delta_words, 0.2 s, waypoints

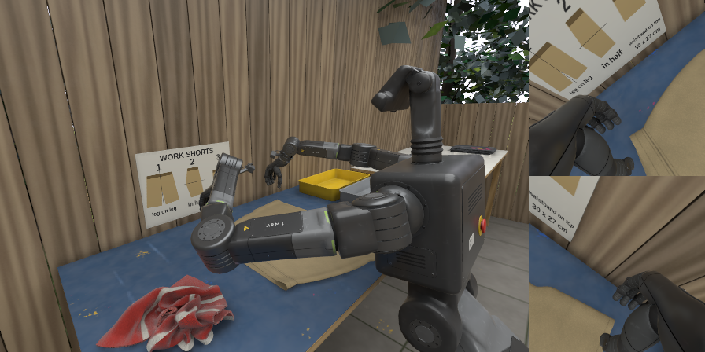R 37 377 1235, 1 100 -1, -69 1 72, 52, tips 15 14 125, 21 80 125, 4 80 125, -12 81 122, -28 83 110. L -174 375 874, 0 100 -1, 68 -1 -73, 52, tips 15 -14 124, 21 -80 126, 4 -81 125, -12 -81 122, -27 -83 110. Base. Camera 491, -1 26 97, 100 3 0

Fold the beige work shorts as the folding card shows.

R left 5 down 44 away 12 tipaway 1 open 1t500500500i500499500m500499500r500501500l500500500 L left 3 down 45 away 25 tipaway 1 close 1t500500500i500500500m500499500r500500500l500500500 B500500500
